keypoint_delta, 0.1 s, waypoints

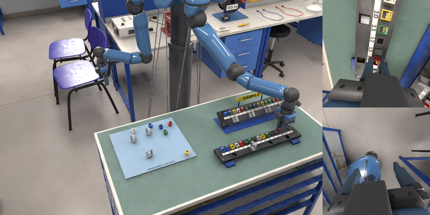R -438 1156 1779, 0 100 0, -52 0 86, 94. L 612 1092 1170, 0 100 0, -37 0 93, 20. Base. Camera 1148, -2 62 78, 100 3 0

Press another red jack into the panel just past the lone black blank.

R500500500 L500510500507501481493501518 B500500500
